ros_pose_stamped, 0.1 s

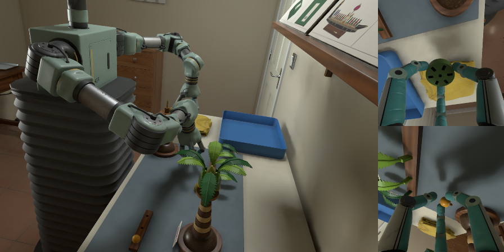R 471 45 62, 15 34 -93, -98 16 -10, 21, tips 0 -18 146, 16 9 146, -16 9 147. L 401 292 140, 0 -1 -100, -95 -30 0, 54, tips 0 34 146, 32 -18 146, -30 -18 146. Base. Camera 571 -909 648, -12 89 -43, 98 18 10
right_pose: {position: {x: 0.4713, y: 0.0450, z: 0.0621}, orientation: {x: -0.641, y: 0.743, z: 0.080, w: 0.173}}
right_gripper: {position: 0.0209}
right_thumb: {thumb_x: 0.0000, thumb_y: -0.0178, thumb_z: 0.1462}
right_index: {index_x: 0.0164, index_y: 0.0091, index_z: 0.1464}
right_middle: {middle_x: -0.0165, middle_y: 0.0091, middle_z: 0.1472}
left_pose: {position: {x: 0.4013, y: 0.2915, z: 0.1405}, orientation: {x: 0.807, y: -0.591, z: 0.003, w: 0.002}}
left_gripper: {position: 0.0542}
left_thumb: {thumb_x: 0.0000, thumb_y: 0.0340, thumb_z: 0.1462}
left_index: {index_x: 0.0320, index_y: -0.0178, index_z: 0.1462}
left_middle: {middle_x: -0.0300, middle_y: -0.0176, middle_z: 0.1463}
base: {forward: 0.0000, left: 0.0000, turn_left: 0.000}

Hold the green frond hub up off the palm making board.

right_pose: {position: {x: 0.4716, y: 0.0403, z: 0.0641}, orientation: {x: -0.756, y: 0.614, z: 0.055, w: 0.220}}
right_gripper: {position: 0.0063}
right_thumb: {thumb_x: 0.0000, thumb_y: -0.0180, thumb_z: 0.1467}
right_index: {index_x: 0.0095, index_y: 0.0087, index_z: 0.1438}
right_middle: {middle_x: -0.0091, middle_y: 0.0081, middle_z: 0.1448}
left_pose: {position: {x: 0.4013, y: 0.2917, z: 0.1405}, orientation: {x: 0.807, y: -0.591, z: 0.003, w: 0.002}}
left_gripper: {position: 0.0393}
left_thumb: {thumb_x: 0.0000, thumb_y: 0.0309, thumb_z: 0.1452}
left_index: {index_x: 0.0258, index_y: -0.0145, index_z: 0.1444}
left_middle: {middle_x: -0.0258, middle_y: -0.0152, middle_z: 0.1452}
base: {forward: 0.0000, left: -0.0001, turn_left: 0.000}
